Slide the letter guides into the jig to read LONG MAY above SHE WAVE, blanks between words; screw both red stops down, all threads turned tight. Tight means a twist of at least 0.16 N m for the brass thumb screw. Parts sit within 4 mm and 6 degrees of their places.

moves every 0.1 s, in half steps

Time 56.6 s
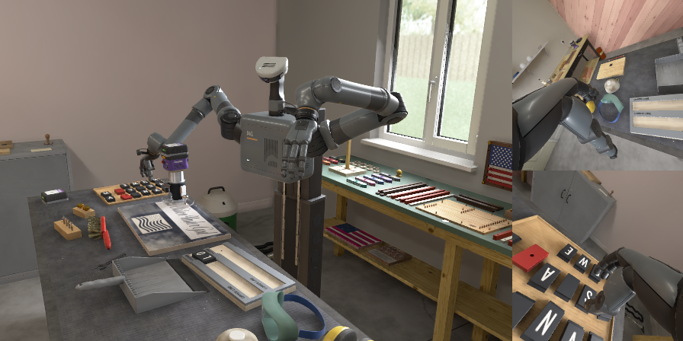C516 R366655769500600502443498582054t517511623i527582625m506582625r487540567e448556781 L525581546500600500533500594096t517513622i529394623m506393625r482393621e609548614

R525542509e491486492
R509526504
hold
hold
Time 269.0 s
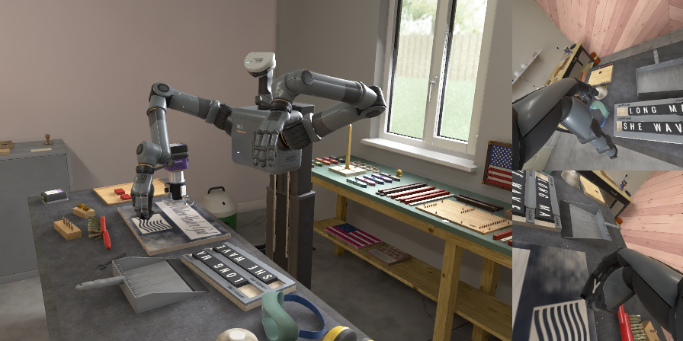C516 R403644620501600506488506401042t517517623i526576625m506576625r486543556e396550720 L506577561500600500538500592096t517513622i529394623m506393625r482393621e595544625

R594502416498534499500
R599502419498538499500
R603504422500546500500e540526397
R602510426500552500500e557524389
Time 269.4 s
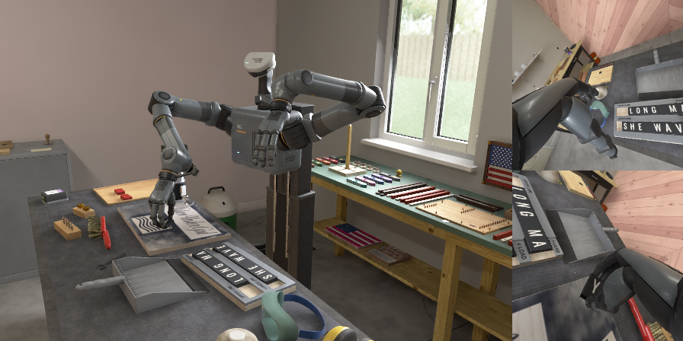C516 R424645603502600505460506408042t517517623i526576625m506576625r486543556e402557700 L506577561500600500538500592096t517513622i529394623m506393625r482393621e595544624

R600524432500554500500e568534391
R594536442500556500500e579542396
R576546457500550500500t500513498e574546417
R558548471498538499500e564542439
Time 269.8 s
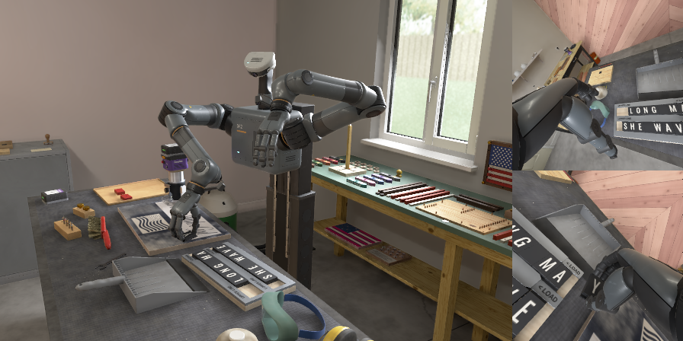C516 R444652590504600505428506431042t517517623i526576625m506576625r486543556e417565678 L506577561500600500538500592096t517513622i529394623m506393625r482393621e595543625

R532538485498522499500e539534466
R513526494500510500500e521524483
Re506512494
R499506502
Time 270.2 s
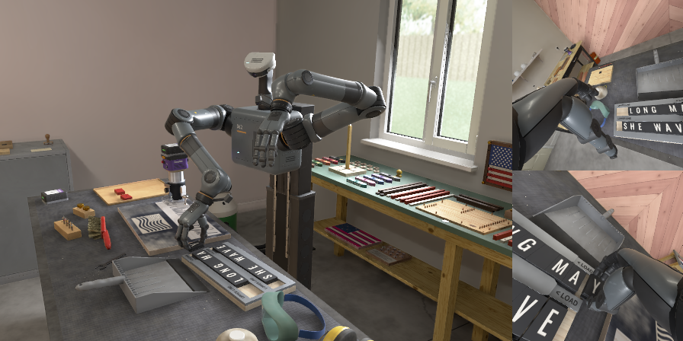C516 R449658588505600504421507439042t516518623i526576625m506576625r486543556e423571674 L506577561500600500538500592096t517513622i529394623m506393625r482393621e595544625

hold
hold
hold
R504506498499500502500
R505512496
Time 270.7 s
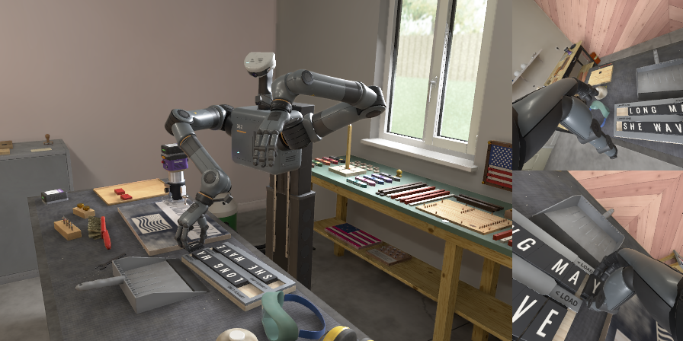C516 R449659588505600504421506439042t516518623i526576625m506576625r486543556e423571673 L506577561500600500538500592096t517513622i529394623m506393625r482393621e595544624

R505514496
R503508495498500499500
R500504493
R497500491
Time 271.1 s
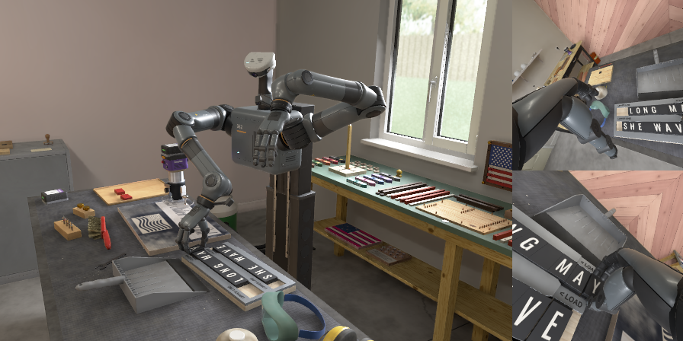C516 R450661587505600503421506439042t516518623i526576625m506576625r486543556e424573673 L506577561500600500538500592096t517513622i529394623m506393625r482393621e595544625

R502500494496500507500
R506502494489500512500
R512502489491500511500
R514502486e521500487
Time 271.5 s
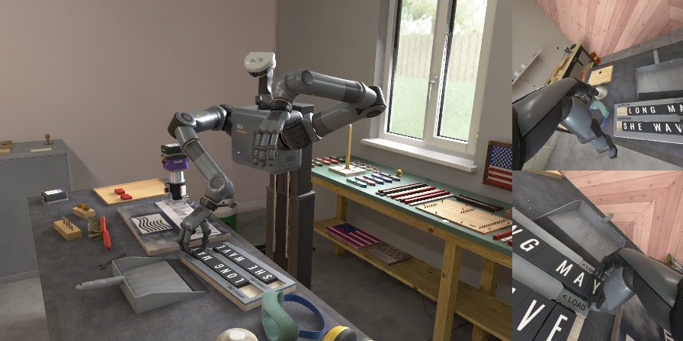C516 R450661585500600499421499439042t516517623i526576625m506576624r486543556e427574671 L506577561500600500538500592096t517513622i529394623m506393625r482393621e595544625

R514500483
R515500481
R515500481t502514498i500495499m500495499
R514500483
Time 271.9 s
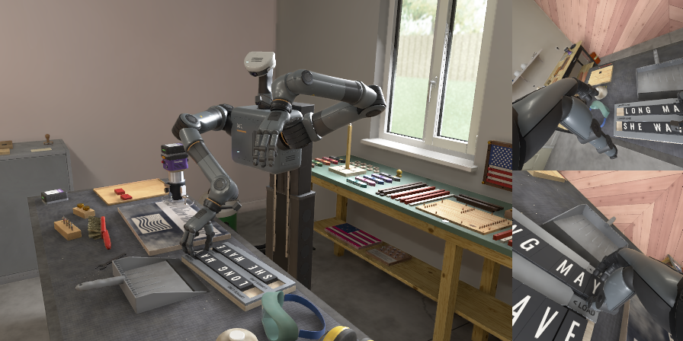C516 R454661581499600498421498439042t516517623i526576625m506576624r486543556e431575669 L506577561500600500538500592096t517513622i529394623m506393625r482393621e595543625

R509500489
hold
R500500500
hold
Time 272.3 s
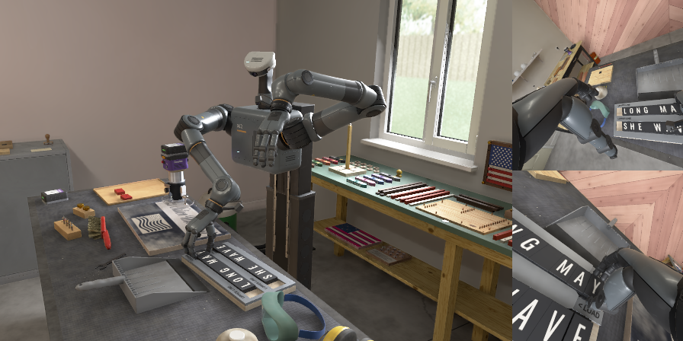C516 R455661579499600498421498439042t516517623i526576624m506576624r486543556e433576668 L506577561500600500538500592096t517513622i529394623m506393625r482393621e595543625

R500500500
hold
Rt502510498i500495499m500495499
Rt501504500i500498500m500498500
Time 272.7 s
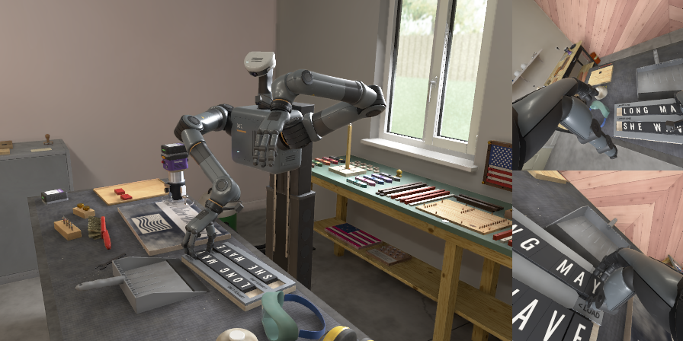C516 R455662579499600498421498439043t516517623i526576624m506576625r486543556e433576668 L506577561500600500538500592096t517513622i529394623m506393625r482393621e595543625

Rt500499500i500501500m500501500
Rt500499500
Rt500498500i500502500m500502500
Rt500498500i500503500m500503500
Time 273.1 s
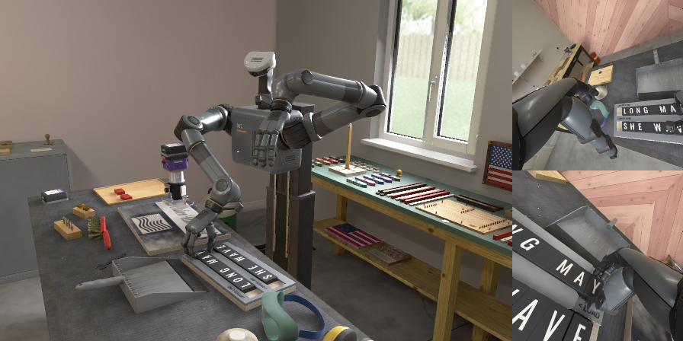C516 R455662579499600498421498439047t516515623i526578624m506578625r486543556e433576668 L506577561500600500538500592096t517513622i529394623m506393625r482393621e595543625

Rt500494500i501506500m500506500r500499502
Rt500492500i501508500m500508500r500499505
Rr500498507
Rr500498506
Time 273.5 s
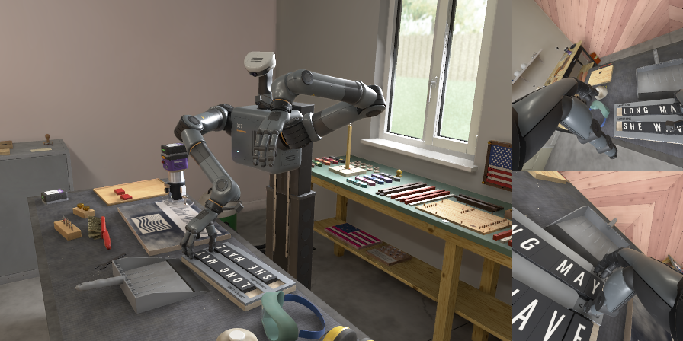C516 R455662579499600498421498439061t516508624i527586624m506586625r487541561e433576668 L506577561500600500538500592096t517513622i529394623m506393625r482393621e595543625

Rt501499500r500499505
hold
hold
R500492500r500500501
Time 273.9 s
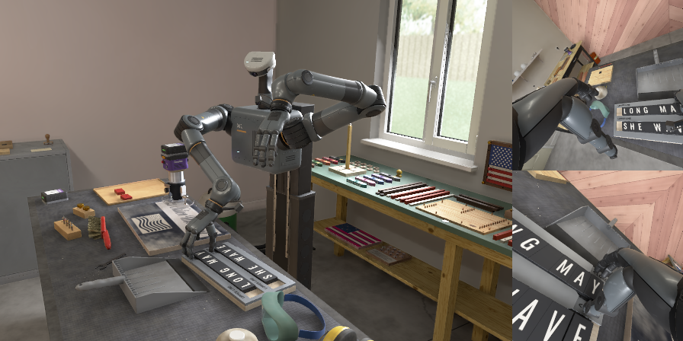C516 R455661579499600498421498439063t517507624i527587624m506587625r487540566e433576668 L506577561500600500538500592096t517513622i529394623m506393625r482393621e595543625

R499478502
R498446503
R492416509502502501500e482442512
R477406528502504501500
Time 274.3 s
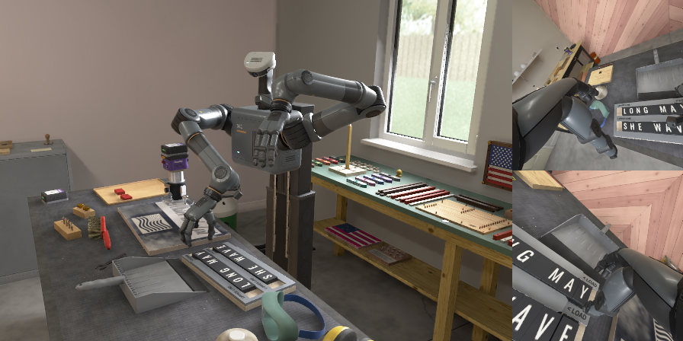C516 R454648581498600498421497439063t517507624i527587624m506587625r487540566e431569669 L506578561500600500538500592096t517513622i529394623m506393625r482393621e595543625

R462410547501506498500
R443424568501512498500
R429440585503516499500e435442565
R425452594502522501500e438448572
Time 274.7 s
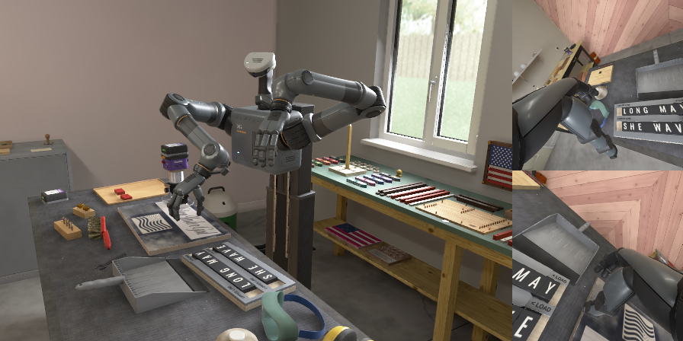C516 R443635593498600499416498445063t517507624i527587624m506587625r487540566e418556680 L506577561500600500538500592096t517513622i529394623m506393625r482393621e595544625

R423460598500528500500e442458577
R425468599501532498500e448468578
R424474600503534499500e455472578
R421480601503538499500e462476578
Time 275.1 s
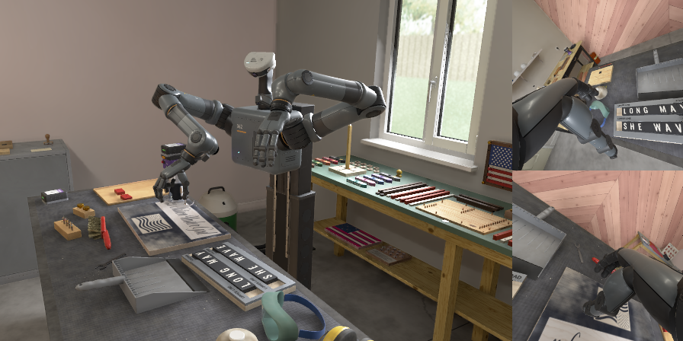C516 R425626616498600499405498468063t517507624i527587624m506587625r487540566e406548697 L506577561500600500538500592096t517513622i529394623m506393625r482393621e595544625

R418486602502542501500e467482579
R416490601502544501500e470490578
R416492601503544499500e474494579
R414496601503546499500e480492580
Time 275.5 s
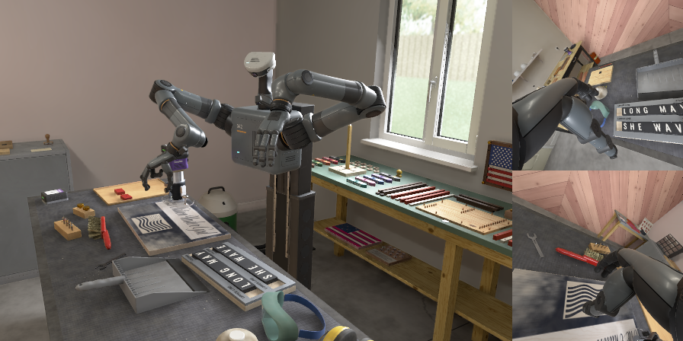C516 R410624635498600499400498495063t517507624i527587624m506587625r487540566e399546715 L506577561500600500538500592096t517513622i529394623m506393625r482393621e595544625

R412500600503546499500
R411500597503544499500
R411502597503542499500
R412502593502540501500e498504575
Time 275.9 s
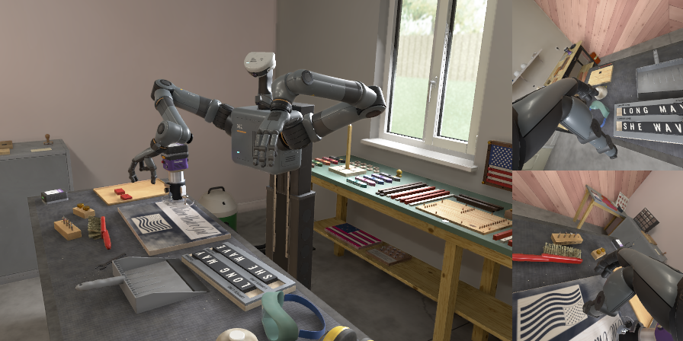C516 R388624658499600501405499531063t517507624i527587624m506587625r487540566e396546733 L506577561500600500538500592096t517513622i529394623m506393625r482393621e595544625

R411504594502540501500e502504569
R412502593500538500500e505508568
R412504593500536500500e507510562
R412506593502534501500
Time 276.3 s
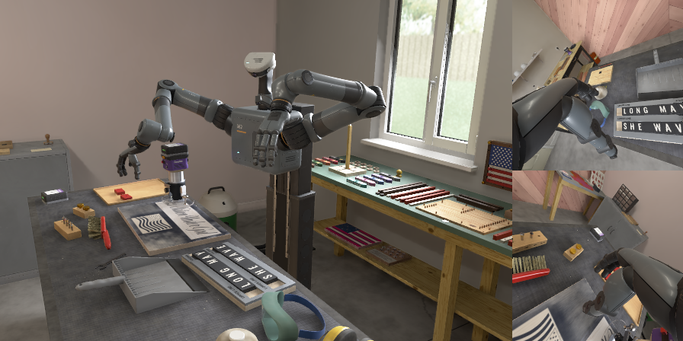C516 R369625678499600501417499555063t517507624i527587624m506587625r487540566e397548748 L506577561500600500538500592096t517513622i529394623m506393625r482393621e595544625

R414506594502532501500
R415508595502530501500
R419510597502526501500
R424514600500524500500
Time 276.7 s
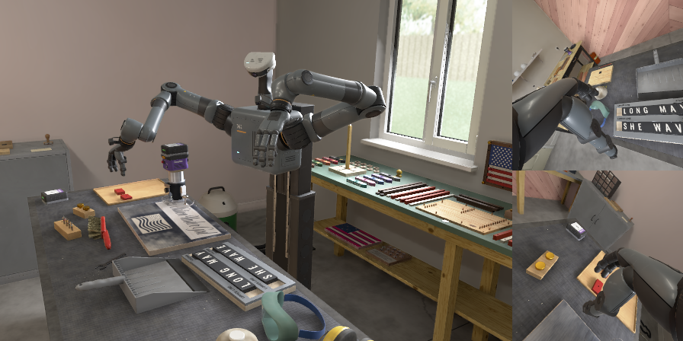C516 R351627698500600502430498572063t517507624i527587624m506587625r487540566e400551760 L506577561500600500538500592096t517513622i529394623m506393625r482393621e595544625

R429516604500522500500e517508543
R434520607501518503500e518506541
R441526610501516503500
R454540613500514500500
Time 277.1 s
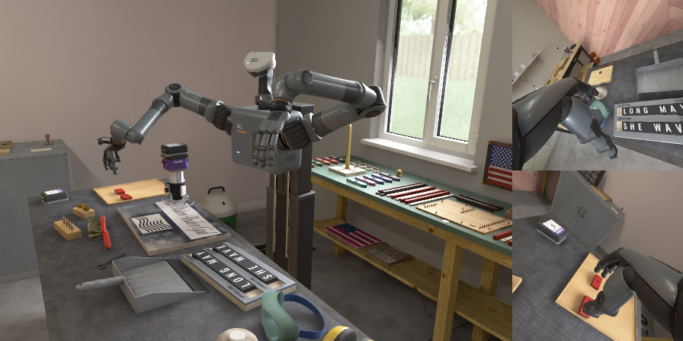C516 R338632721500600502441498581063t517507624i527587624m506587625r487540566e403553769 L506577561500600500538500592096t517513622i529394623m506393625r482393621e595544625

R464552615500510500500
R479572611501506503500
R492588603
R502592580
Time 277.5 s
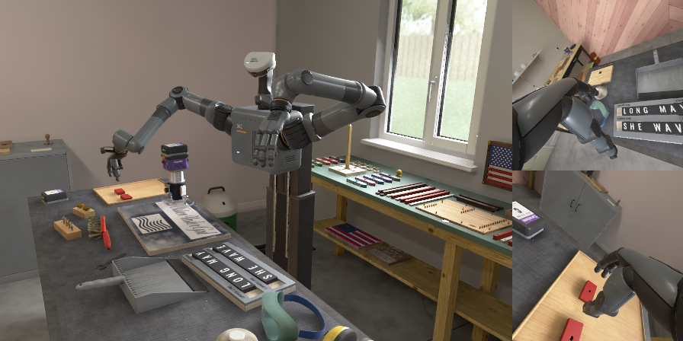C516 R334648744500600502444498583063t517507624i527587624m506587625r487540566e407557777 L506577561500600500538500592096t517513622i529394623m506393625r482393621e595544625

R506582557
R505558532500500500500
R503534514
R502516504
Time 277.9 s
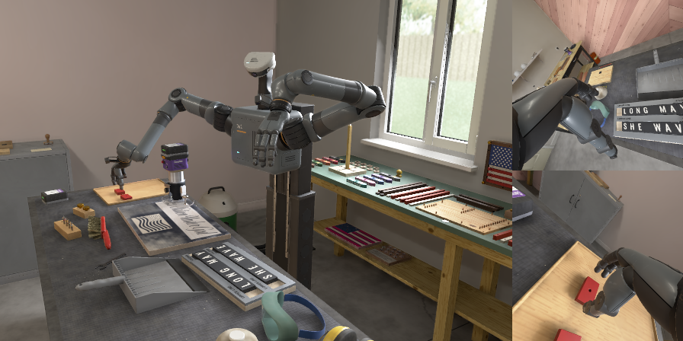C516 R335659751500600502444498583063t517507624i527587624m506587625r487540566e407559777 L506577561500600500538500592096t517513622i529394623m506393625r482393621e595544625

hold
hold
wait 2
R500506500
R500514500
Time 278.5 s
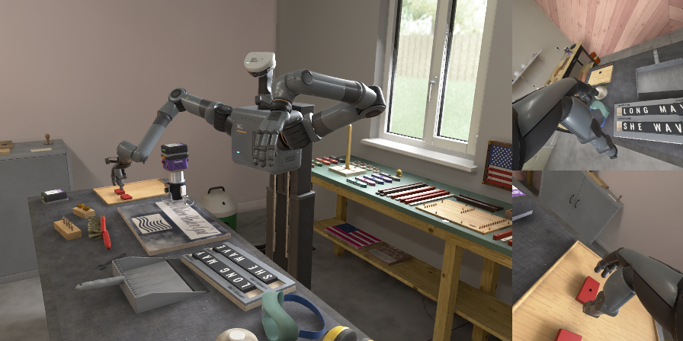C516 R335660750500600502444498583063t517507624i527587624m506587625r487540566e407560777 L506577561500600500538500592096t517513622i529394623m506393625r482393621e595544625

R502518501
R503520499
R501516498
R500512500
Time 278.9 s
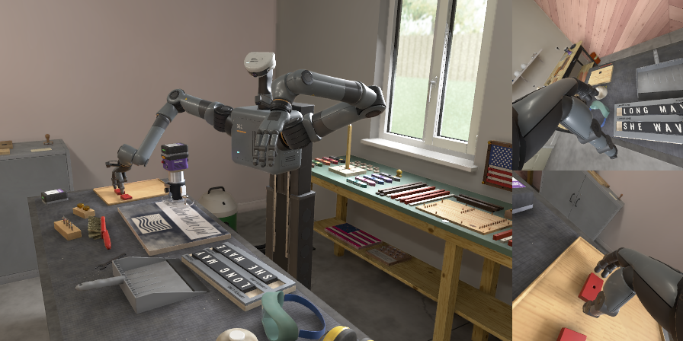C516 R335664750500600502444498583063t517507624i527587624m506587625r487540566e405561776 L506577561500600500538500592096t517513622i529394623m506393625r482393621e595544625

R500506500
R500502500
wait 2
Rt500505500i499494500m500495500
hold
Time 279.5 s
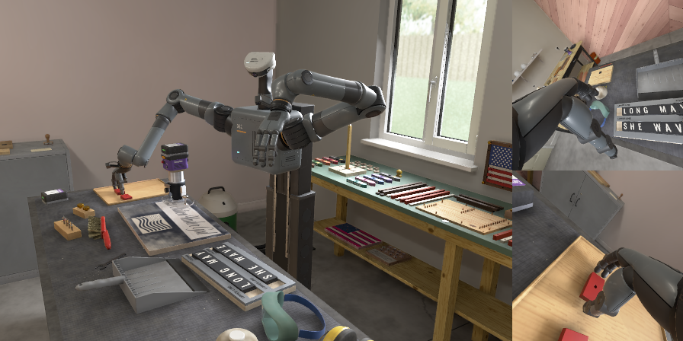C516 R335665751500600502444498583061t517508624i527585624m506586625r487540566e405561775 L506577561500600500538500592096t517513622i529394623m506393625r482393621e595544625

Rt500505500i499495500m500495500
Rt500504500i500495500m500495500
Rt500499500i500500501m500495500
Rt500505500i500498500m500499499
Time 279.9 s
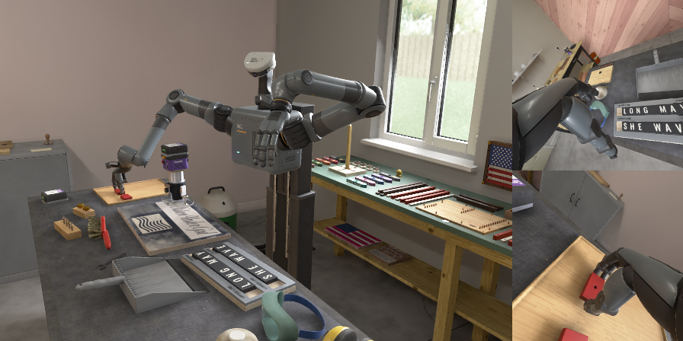C516 R335665751500600502444498583054t517510624i527581625m506581625r487540566e405561775 L506577561500600500538500592096t517513622i529394623m506393625r482393621e595544625

Rt500511499i500496499m500498499r500500498
Rt501515499i500494499m500496499r500500497
R500494500m500494499r500500497
R500484500t501514499i499492500m500492499r500500497
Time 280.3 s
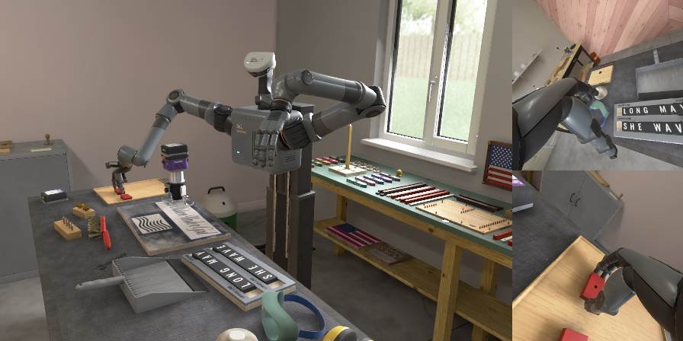C516 R335664751500600502444498583052t517512624i527581624m506581624r487540564e405561775 L506577561500600500538500592096t517513622i529394623m506393625r482393621e595544625

R499460497r500500497
R499430494r500500497
R495412475
R489418447m500493499r500501497
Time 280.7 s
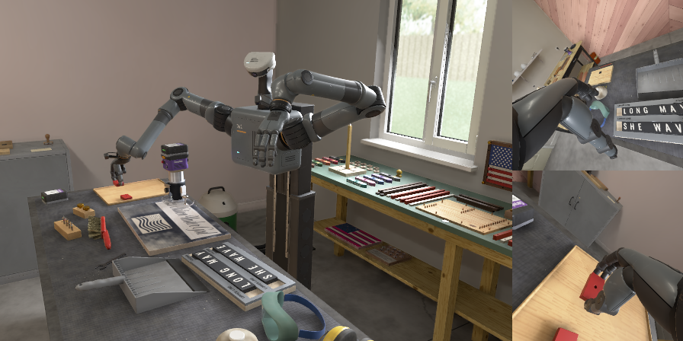C516 R334651748499600502444498583052t517512624i527580625m506580625r487540560e409558779 L506577561500600500538500592096t517513622i529394623m506393625r482393621e595544624

R484436415
R485458389498500499500
R495478374r500501499e455496427
R510488372e458494422
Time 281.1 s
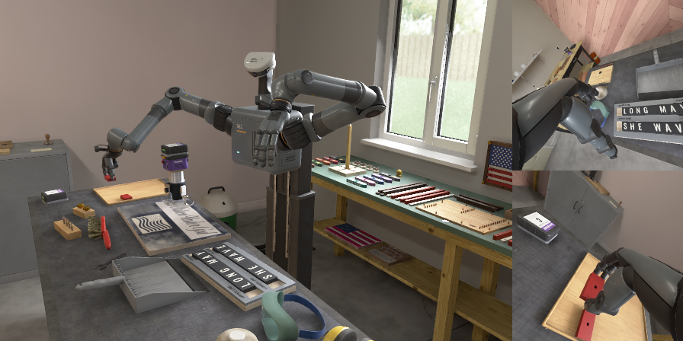C516 R332641727500600501444499583052t517512624i527580625m506580625r487541558e402557769 L506577561500600500538500592096t517513622i529394623m506393625r482393621e595544625

R528492375498498499500e464496423
R542494379t502514499r500501499
R554498382498496499500
R564500386498494499500
